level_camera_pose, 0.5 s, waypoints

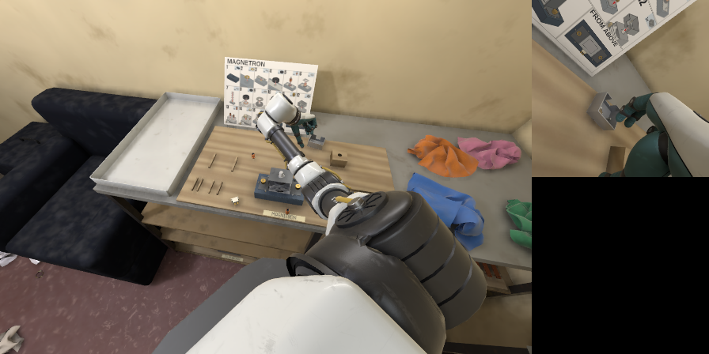R 161 563 616, 40 89 -22, 47 0 88, 69, tips 15 5 124, 24 89 125, 6 89 125, -10 40 66, -21 39 59. Base. Head -41 53. Camera 677, 0 80 60, 100 0 0
R540641404540589478547500588069t500500500i500500500m500500500r500500500l500500500 B500500500 E500500

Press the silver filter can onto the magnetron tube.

R557653421518598492542500591069t500499499i500501500m500499500r500500499l501500500
